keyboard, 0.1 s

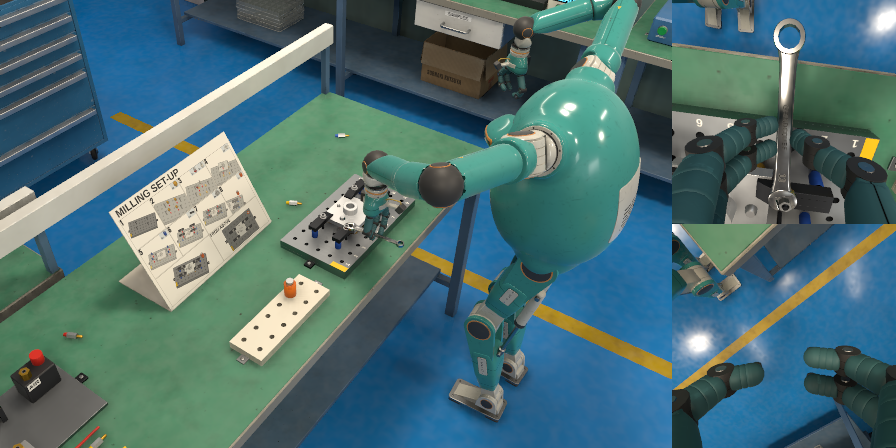R 600 1159 1988, -1 100 0, -35 -1 94, 30, tips 0 -24 130, 12 23 131, -12 23 130. L 118 1223 1354, 2 100 3, -50 4 -86, 9, tips 0 13 145, 12 -12 146, -12 -12 147. Base. Camera 1311, 1 66 75, 100 -1 0

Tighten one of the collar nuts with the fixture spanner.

R> x1 L> a3 x9
